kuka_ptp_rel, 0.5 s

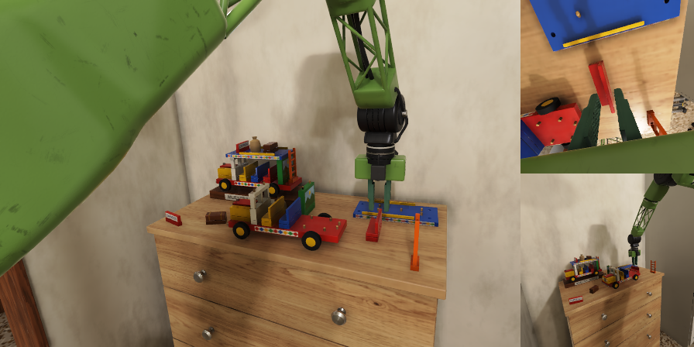R joints 7 51 92 0 37 -11, 934 -112 64, 0 0 -100, 6 -100 0, 24. Torso joints 816. Base. Camera 148 -239 391, 83 49 -27, 49 -87 -8

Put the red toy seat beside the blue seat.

PTP_REL {A1 0.01, A2 0.89, A3 0.13, A4 -0.01, A5 -1.03, A6 0.00}
